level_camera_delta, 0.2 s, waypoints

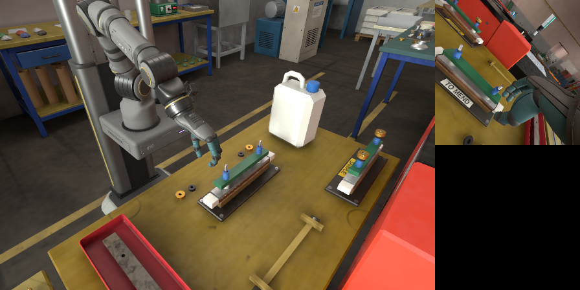R -27 369 455, 6 100 -2, 72 -6 -69, 32, tips 13 17 104, 20 62 106, 5 61 106. Base. Camera 497, 0 59 81, 100 0 0

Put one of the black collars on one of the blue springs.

R462550516502500506501t500500500i500500500m500500500 B500500500
